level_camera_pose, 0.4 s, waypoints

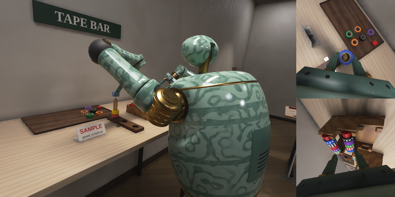R 122 189 1251, -70 68 -20, 66 53 -53, 52. L -163 184 878, -50 86 -5, -8 1 100, 40. Base. Camera 345, 2 22 97, 100 -8 0
R531547563430568480566553447052 L459546469450586495492501600040 B500500500

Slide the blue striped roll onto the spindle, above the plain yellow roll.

L459552469450586496492501600036
